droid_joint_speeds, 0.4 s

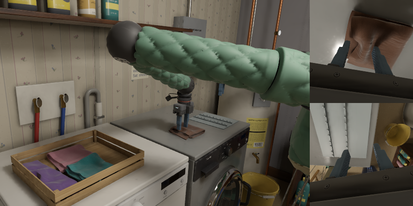R joints 96 68 -94 120 -88 89 -143, 653 -356 161, 0 0 -100, 27 -96 0, 51. L joints 103 31 -116 116 92 -67 83, 651 36 45, 0 0 -100, 1 -100 0, 48. Torso joints 654. Base. Camera 36 944 449, 64 -72 -26, -74 -67 4

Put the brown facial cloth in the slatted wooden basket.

[0.00, 0.00, 0.00, 0.00, 0.00, 0.00, 0.00, 0.54, 0.04, -0.07, 0.04, -0.02, 0.07, -0.03, 0.03, 0.57, -0.002, 0.000, 0.000, 0.000]
